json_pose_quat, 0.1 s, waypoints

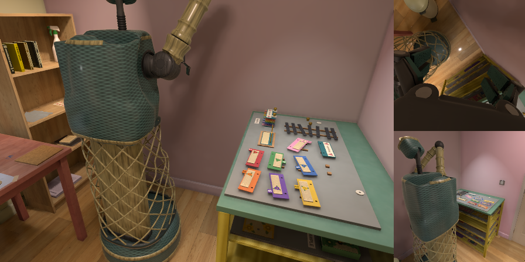R 450 -130 263, 0 0 -100, 57 -82 0, 112. Base. Camera -1081 -789 632, 85 29 -43, 33 -94 0
{"arm": {"position": [0.450, -0.130, 0.263], "rotation": [0.001, -0.955, -0.297, -0.001], "gripper": 0.112}, "base": [0.000, 0.000, 0.000]}

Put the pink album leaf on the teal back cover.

{"arm": {"position": [0.450, -0.129, 0.263], "rotation": [0.001, -0.956, -0.295, -0.004]}, "base": [0.008, 0.000, -0.039]}
